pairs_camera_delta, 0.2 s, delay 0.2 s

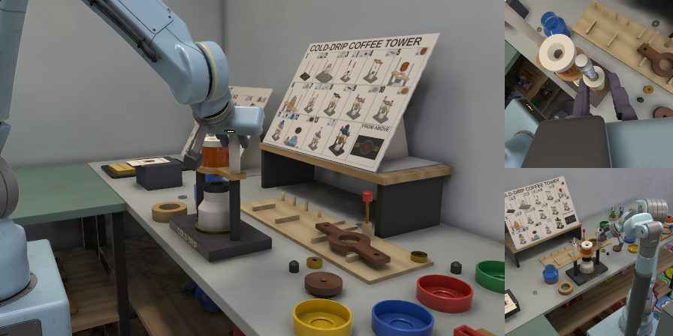R -45 -50 827, 19 46 87, 97 6 -24, 26. Camera 1146, 0 -98 -21

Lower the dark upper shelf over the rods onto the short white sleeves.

position x=-4 y=-8 z=-17 rotation rx=+0.0 ry=+0.0 rz=+0.1
